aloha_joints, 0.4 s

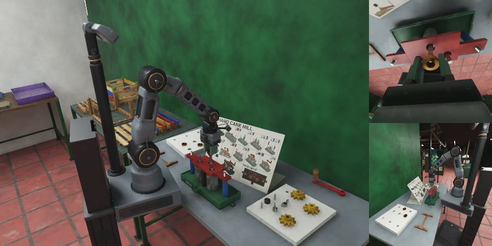R joints -8 8 128 0 45 -8, 392 46 221, -1 0 -100, 26 -97 -1, 35. Torso joints 577. Base. Camera -99 -1101 918, 28 87 -40, 94 -33 -7
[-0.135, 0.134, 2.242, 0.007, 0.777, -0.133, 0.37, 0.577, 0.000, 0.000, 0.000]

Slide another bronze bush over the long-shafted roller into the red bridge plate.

[-0.135, 0.215, 2.267, 0.008, 0.671, -0.134, 0.27, 0.577, 0.000, 0.000, 0.000]
